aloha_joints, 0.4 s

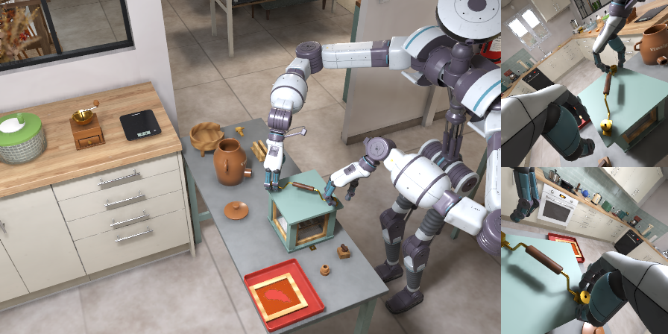R joints 85 42 -85 95 75 -50 5, 734 -80 225, 0 -1 -100, 66 75 -1, 35, tips 21 30 153, 34 86 155, 9 85 154. L joints 68 53 -67 131 41 -84 64, 565 132 265, 0 1 -100, -99 13 0, 40, tips 22 -28 153, 33 -88 154, 9 -88 155. Torso joints 559. Base. Camera 1320 1166 1514, -27 -70 -66, -93 37 -1
[1.194, 0.922, -1.174, 2.283, 0.709, -1.469, 1.121, 0.34, 0.022, -0.028, 0.153, 0.033, -0.088, 0.154, 0.009, -0.088, 0.155, 1.484, 0.740, -1.481, 1.665, 1.316, -0.875, 0.093, 0.29, 0.021, 0.030, 0.153, 0.034, 0.086, 0.155, 0.009, 0.085, 0.154, 0.559, 0.000, 0.000, 0.000]

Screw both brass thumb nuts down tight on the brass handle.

[1.195, 0.924, -1.172, 2.285, 0.711, -1.469, 1.120, 0.33, 0.021, -0.028, 0.153, 0.034, -0.088, 0.155, 0.009, -0.088, 0.155, 1.473, 0.670, -1.424, 1.455, 1.799, -1.029, -0.753, 0.29, 0.021, 0.030, 0.153, 0.034, 0.086, 0.155, 0.009, 0.085, 0.154, 0.558, 0.000, 0.000, 0.000]
